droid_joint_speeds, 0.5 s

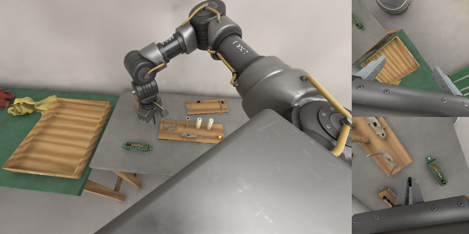R joints 93 23 -110 110 -71 -3 148, 468 -162 145, 0 0 -100, -47 89 0, 8. L joints 143 38 -135 97 -78 38 137, 506 381 443, 0 0 -100, 0 100 0, 110. Torso joints 872. Head -35 55. Camera 109 -41 697, 47 -33 -82, -57 -82 0

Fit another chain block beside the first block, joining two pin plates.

[-0.19, -0.52, -0.06, -0.47, 0.10, -0.03, -0.41, 1.00, 0.00, 0.01, 0.00, 0.01, 0.01, -0.01, 0.01, 0.00, 0.005, 0.00, 0.00]
